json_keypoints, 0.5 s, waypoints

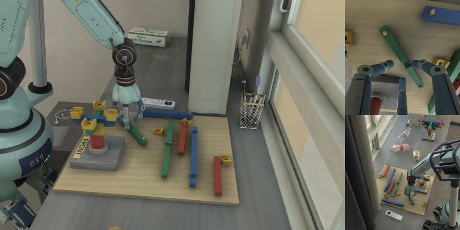R 312 168 863, 0 0 -100, 100 -6 0, 44, tips 0 -30 147, 26 15 147, -26 15 147. Base. Camera 801 -591 1466, -33 77 -54, 91 41 3
{"arm": {"points": [312.1, 167.9, 983.4, 279.7, 169.6, 863.5, 343.9, 166.0, 863.3], "thumb": [0.0, -30.5, 147.1], "index": [25.9, 14.8, 146.7], "middle": [-26.2, 14.8, 146.9]}, "base": [0.0, 0.0, 0.000]}

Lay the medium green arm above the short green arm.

{"arm": {"points": [308.1, 175.5, 988.1, 284.9, 171.1, 868.1, 330.7, 179.4, 868.0], "thumb": [0.0, -20.1, 144.0], "index": [15.4, 8.7, 142.6], "middle": [-14.5, 8.7, 142.8]}}
